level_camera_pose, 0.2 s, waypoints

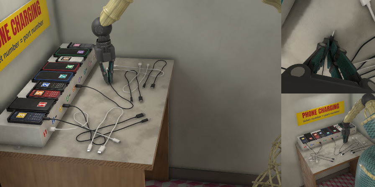R -178 778 1419, 3 100 -9, 95 0 30, 8. Base. Camera 802, -2 52 85, 100 4 0
R456694605503600491595500530008 B500500500

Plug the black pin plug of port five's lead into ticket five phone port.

R456688604503600491595499531000
